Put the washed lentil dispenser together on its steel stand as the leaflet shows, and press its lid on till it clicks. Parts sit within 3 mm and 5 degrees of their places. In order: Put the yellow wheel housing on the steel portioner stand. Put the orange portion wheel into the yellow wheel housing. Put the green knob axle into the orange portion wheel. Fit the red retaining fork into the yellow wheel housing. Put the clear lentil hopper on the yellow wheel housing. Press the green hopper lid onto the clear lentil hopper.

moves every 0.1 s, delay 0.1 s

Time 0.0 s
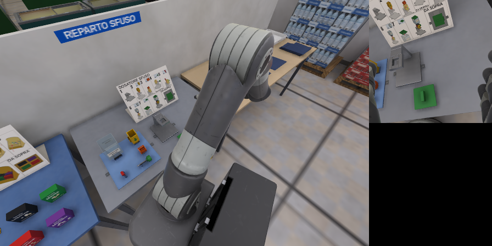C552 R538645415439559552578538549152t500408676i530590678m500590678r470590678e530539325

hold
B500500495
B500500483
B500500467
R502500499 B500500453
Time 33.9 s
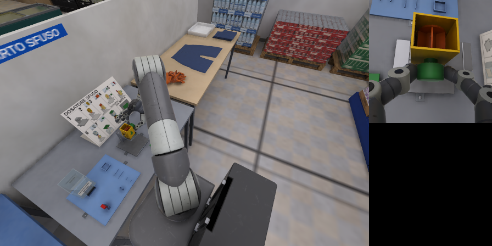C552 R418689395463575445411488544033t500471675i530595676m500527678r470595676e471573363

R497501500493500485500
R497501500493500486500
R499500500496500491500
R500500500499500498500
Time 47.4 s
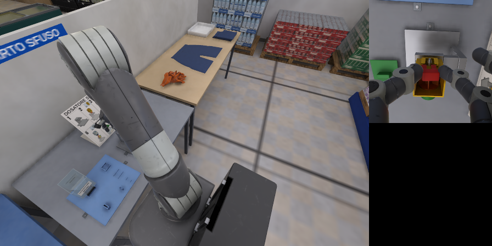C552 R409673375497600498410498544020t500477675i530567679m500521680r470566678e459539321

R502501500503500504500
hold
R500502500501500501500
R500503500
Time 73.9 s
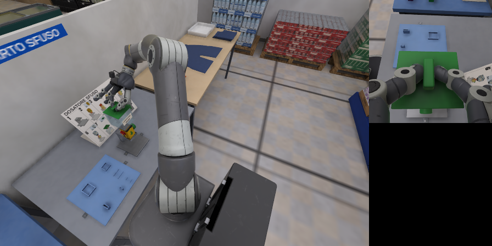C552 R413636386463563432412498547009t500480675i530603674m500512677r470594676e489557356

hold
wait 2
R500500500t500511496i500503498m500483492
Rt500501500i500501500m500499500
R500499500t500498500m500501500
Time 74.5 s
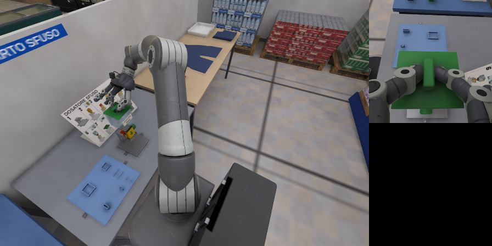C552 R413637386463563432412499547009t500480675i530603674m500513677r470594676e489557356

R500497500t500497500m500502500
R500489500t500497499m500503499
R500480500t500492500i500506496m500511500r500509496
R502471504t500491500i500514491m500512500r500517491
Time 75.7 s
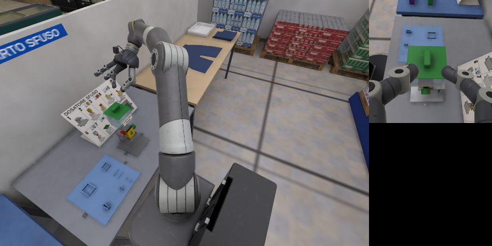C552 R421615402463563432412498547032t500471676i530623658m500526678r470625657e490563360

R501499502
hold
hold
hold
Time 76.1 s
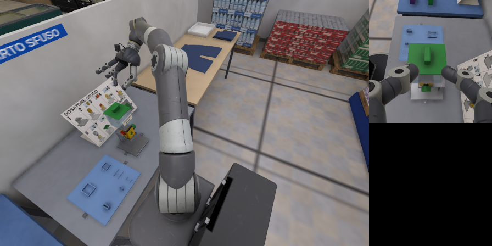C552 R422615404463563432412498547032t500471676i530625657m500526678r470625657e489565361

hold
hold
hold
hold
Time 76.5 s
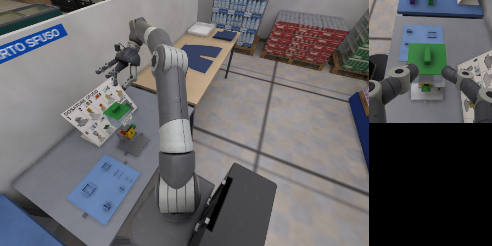C552 R422615404463563432412498547032t500471676i530625657m500526678r470625657e489565361

hold
hold
hold
hold
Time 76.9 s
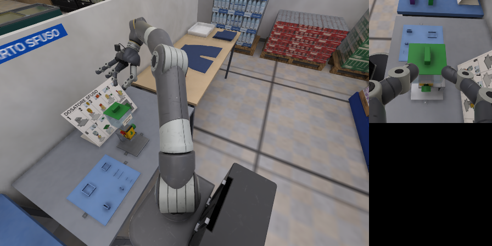C552 R422615404463563432412498547032t500471676i530625657m500526678r470625657e489565361

done
